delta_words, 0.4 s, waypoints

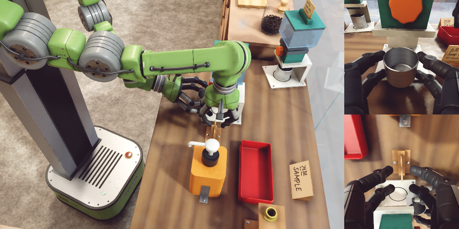R 132 715 537, 0 100 5, -99 -1 16, 26, tips 19 -21 147, 18 21 147, -18 21 146, -18 -20 146. L 108 772 668, 94 29 -15, -16 0 -99, 49, tips 18 31 146, 18 -33 146, -18 -33 147, -18 31 146. Base. Camera 817, 0 79 61, 100 0 0

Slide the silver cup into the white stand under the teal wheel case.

R right 0 tipaway 0 close 1i500500500m500500500 L right 5 near 4 tipaway 0 close 15t500486496i500520495m500520495r500482496 B500500500
